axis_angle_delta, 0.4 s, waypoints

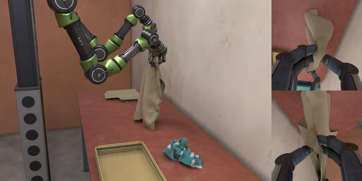R 608 -17 1225, 6 63 -77, -99 11 1, 0, tips 0 -6 142, 12 8 144, -12 9 145. L 613 98 1308, 4 -5 -100, 99 12 4, 0, tips 0 5 142, 12 -8 145, -12 -9 145. Base. Camera 63 -1580 1539, 25 93 -28, 97 -26 0

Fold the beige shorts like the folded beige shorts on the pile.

right position: 0.0 -1.5 2.8; rotation: -1.00 0.02 0.01 12.7; thumb: 0.0 1.6 -0.8; index: 0.0 -1.2 -0.5; middle: 0.0 -1.3 -0.6
left position: 0.0 0.0 0.1; rotation: -0.75 -0.54 0.39 0.1; gripper: 0.0; thumb: 0.0 -1.4 -0.7; index: 0.0 1.3 -0.6; middle: 0.0 1.4 -0.6
base: 0.0 0.0 0.0
